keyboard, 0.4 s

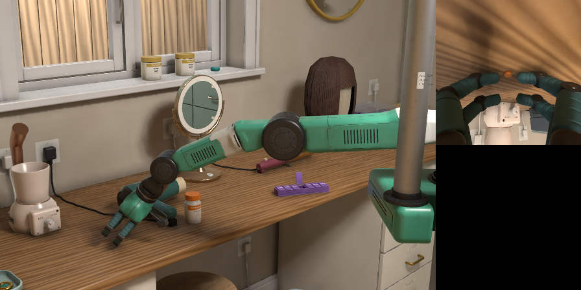R -272 631 1401, -59 80 14, -22 0 -97, 22, tips 18 -19 130, 18 19 130, -18 19 131, -18 -19 130. Camera 642, 0 26 96, 100 0 0

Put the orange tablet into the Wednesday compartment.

> x13 thumb 0 4 0 index 0 -5 0 middle 0 -6 -1 ring 0 6 0
